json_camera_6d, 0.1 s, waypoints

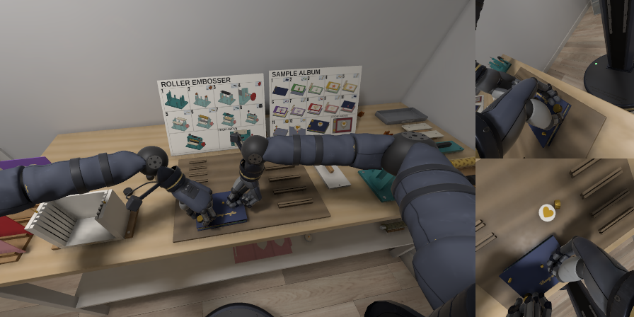R -21 140 600, -63 73 27, 62 27 74, 0, tips 16 41 124, 24 50 125, 5 46 122, -9 41 61, -21 40 55. L -113 177 561, 0 70 72, -94 -24 24, 24, tips 15 -27 125, 24 -66 126, 7 -66 125, -10 -40 66, -22 -40 59. Base. Head -10 46. Camera 574, 0 -70 -72
{"right": {"position": [-0.021, 0.140, 0.600], "rotation": [-0.465, -0.633, 0.618, 0.617, 0.269, 0.739], "gripper": 0.000, "thumb": [0.016, 0.041, 0.124], "index": [0.024, 0.050, 0.125], "middle": [0.005, 0.046, 0.122], "ring": [-0.009, 0.041, 0.061], "little": [-0.021, 0.040, 0.055]}, "left": {"position": [-0.113, 0.177, 0.561], "rotation": [-0.339, 0.675, -0.656, -0.941, -0.243, 0.236], "gripper": 0.024, "thumb": [0.015, -0.027, 0.125], "index": [0.024, -0.066, 0.126], "middle": [0.007, -0.066, 0.125], "ring": [-0.010, -0.040, 0.066], "little": [-0.022, -0.040, 0.059]}, "base": [0.000, 0.000, 0.000], "head": [-0.175, 0.799]}

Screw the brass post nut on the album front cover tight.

{"right": {"position": [-0.020, 0.141, 0.600], "rotation": [-0.470, -0.629, 0.619, 0.614, 0.270, 0.742], "gripper": 0.000, "thumb": [0.016, 0.044, 0.123], "index": [0.023, 0.047, 0.124], "middle": [0.006, 0.050, 0.125], "ring": [-0.010, 0.041, 0.061], "little": [-0.021, 0.040, 0.054]}, "left": {"position": [-0.114, 0.177, 0.562], "rotation": [-0.346, 0.672, -0.654, -0.938, -0.249, 0.240], "gripper": 0.024, "thumb": [0.015, -0.027, 0.125], "index": [0.023, -0.066, 0.126], "middle": [0.007, -0.066, 0.125], "ring": [-0.010, -0.040, 0.065], "little": [-0.022, -0.040, 0.058]}, "base": [0.000, 0.000, 0.000], "head": [-0.176, 0.799]}
